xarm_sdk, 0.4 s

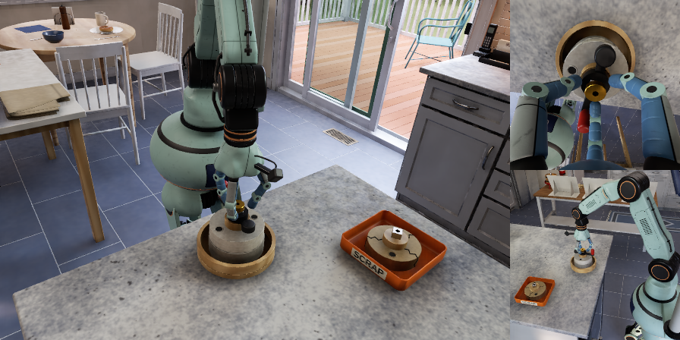R 442 -201 130, -1 0 -100, -33 -94 0, 43, tips 0 -29 146, 26 15 146, -25 15 147. Base. Camera 960 -570 617, -66 52 -53, 60 80 5
arm.set_servo_cartesian([442.4, -200.6, 129.6, 179.9, 0.4, -19.6])
arm.set_gripper_position(256)
arm.move_thumb(0.0, -28.8, 146.4)
arm.move_index(25.9, 14.8, 146.2)
arm.move_middle(-25.4, 15.3, 146.5)
base.move(0.0, 0.0, 0.0)

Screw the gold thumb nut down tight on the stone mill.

arm.set_servo_cartesian([441.0, -199.8, 161.0, 179.8, -0.4, -19.5])
arm.set_gripper_position(253)
arm.move_thumb(0.0, -28.6, 146.3)
arm.move_index(25.5, 14.5, 146.3)
arm.move_middle(-25.3, 14.9, 146.7)
